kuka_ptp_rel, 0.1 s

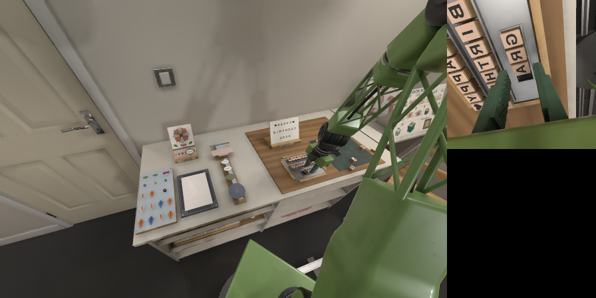R joints -9 31 131 0 18 -128, 634 96 45, 0 0 -100, -67 -74 0, 33. Torso joints 565. Base. Camera 9 237 687, 59 36 -73, 52 -85 0

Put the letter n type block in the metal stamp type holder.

PTP_REL {A1 1.29, A2 -0.31, A3 -0.82, A4 0.93, A5 0.98, A6 1.21}
